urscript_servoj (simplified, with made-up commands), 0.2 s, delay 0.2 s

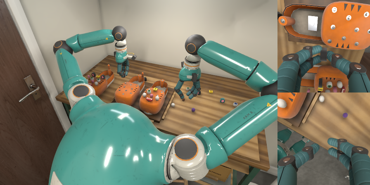R joints 130 63 -64 116 120 -102 130, 379 -101 190, 0 0 -100, 74 -68 0, 16, tips 0 -17 145, 12 16 146, -12 16 147. L joints 119 94 -66 120 -65 101 -109, 404 286 152, 1 1 -100, -97 -25 -1, 6, tips 0 12 145, 12 -11 146, -12 -11 147. Torso joints 394. Base. Camera -213 -284 678, 62 47 -62, 58 -81 -3
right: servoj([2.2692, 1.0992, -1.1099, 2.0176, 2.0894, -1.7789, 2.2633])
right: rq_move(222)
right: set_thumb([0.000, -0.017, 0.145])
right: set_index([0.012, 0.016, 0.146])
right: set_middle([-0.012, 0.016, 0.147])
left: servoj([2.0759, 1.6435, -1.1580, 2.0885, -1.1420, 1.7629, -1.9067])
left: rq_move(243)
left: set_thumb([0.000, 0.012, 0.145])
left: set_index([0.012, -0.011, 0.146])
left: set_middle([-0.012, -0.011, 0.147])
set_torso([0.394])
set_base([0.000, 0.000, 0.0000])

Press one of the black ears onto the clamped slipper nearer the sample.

right: set_thumb([0.000, -0.018, 0.145])
left: servoj([2.0901, 1.6285, -1.1380, 2.1092, -1.1063, 1.7740, -1.9102])
left: rq_move(255)
left: set_thumb([0.000, -0.010, 0.133])
left: set_index([0.012, 0.007, 0.138])
left: set_middle([-0.012, 0.007, 0.138])
